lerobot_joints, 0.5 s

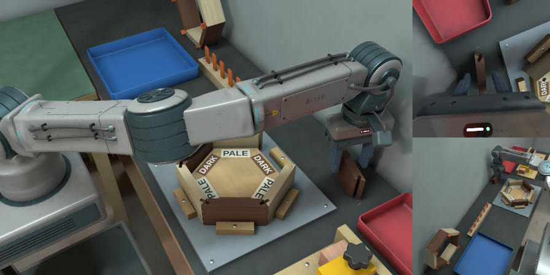R joints -120 -74 -103 55 -69 89 -76, 618 -379 42, 0 0 -100, -93 36 0, 50. Torso joints 398. Camera 117 -742 654, 34 65 -68, 86 -51 -7
{"j1.pos": -119.9, "j2.pos": -73.5, "j3.pos": -102.8, "j4.pos": 55.0, "j5.pos": -69.5, "j6.pos": 89.4, "j7.pos": -76.3, "grip.pos": 46, "t1.pos": 398.5}

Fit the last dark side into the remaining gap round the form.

{"j1.pos": -119.8, "j2.pos": -73.3, "j3.pos": -104.5, "j4.pos": 55.6, "j5.pos": -68.3, "j6.pos": 88.0, "j7.pos": -76.3, "grip.pos": 9, "t1.pos": 397.6}
